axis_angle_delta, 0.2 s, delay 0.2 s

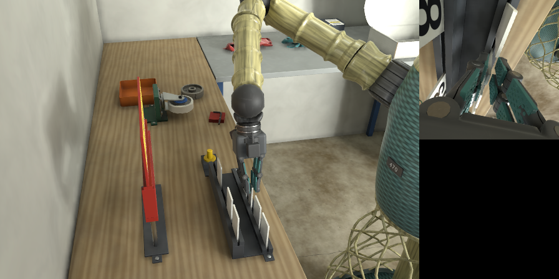R 562 -96 85, 1 26 -97, -100 5 1, 14. Camera 852 672 762, -19 -82 -55, -97 23 -1

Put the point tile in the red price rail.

position: 0.0 0.0 0.6; rotation: 0.40 -0.57 -0.72 0.1; gripper: 0.0
